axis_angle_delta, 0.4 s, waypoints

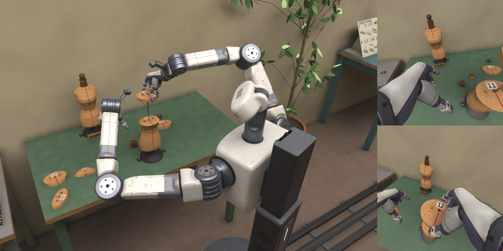R 573 70 1153, 13 41 -91, 97 -26 2, 53, tips 15 0 125, 15 91 125, 6 45 63, -10 42 56, -22 42 51. L 625 212 1041, 1 -41 -91, -100 -7 2, 64, tips 15 7 125, 15 -100 125, 6 -44 74, -10 -40 66, -21 -40 59. Base. Camera -424 838 1889, 56 -58 -59, -72 -70 1

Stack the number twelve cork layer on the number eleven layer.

right position: 0.0 0.2 -0.8; rotation: 0.04 -0.07 1.00 0.5; gripper: 3.8; thumb: 0.0 1.6 0.1; index: 0.1 -1.5 0.0; middle: 0.0 0.0 0.0; ring: 0.0 -0.1 0.1; little: 0.0 0.0 0.0
left position: 0.0 0.0 0.0; gripper: 6.4; thumb: 0.0 0.0 0.0; index: 0.0 0.0 0.0; middle: 0.0 0.0 0.0; ring: 0.0 0.0 0.0; little: 0.0 0.0 0.0
base: 0.0 0.0 0.0
